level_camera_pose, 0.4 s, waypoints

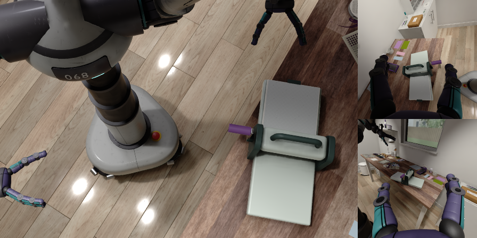R -265 740 91, 99 7 12, 13 -24 -96, 83, tips 0 -50 96, 8 49 97, -8 49 97. L 199 729 370, 3 50 -87, -88 42 21, 83, tips 0 50 96, 8 -49 97, -8 -49 97. Camera 1153, -1 96 27, 100 1 0
R434685273599507512513476404083t500500500i500500500m500500500 L550682343503550413412542521083t500500500i500500500m500500500

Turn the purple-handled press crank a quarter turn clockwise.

L550683342505549413411541519081t500495500i500505500m500505500
